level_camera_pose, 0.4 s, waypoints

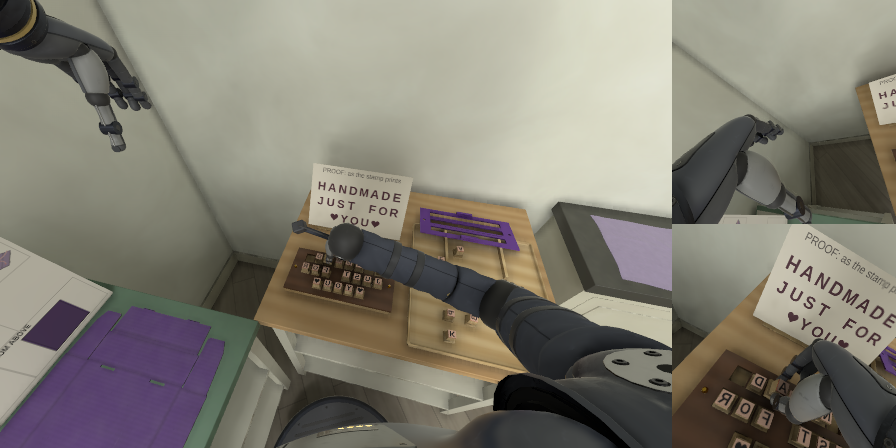R -15 607 394, -24 97 -5, 23 10 97, 5, tips 16 32 124, 17 59 126, 6 45 63, -10 42 56, -22 41 51. L -300 191 357, 0 100 0, 21 0 -98, 96, tips 15 12 123, 21 -106 124, 4 -106 125, -13 -107 122, -28 -104 102. Base. Camera 666, 0 77 64, 100 0 0
R496652348476597495523510597005t500500500i500500500m500500500r500500500l500500500 L425548339500600500521500402096t500500500i500500500m500500500r500500500l500500500 B500500500

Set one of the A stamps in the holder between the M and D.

R497652349475597496526510596000t502517495i502483494
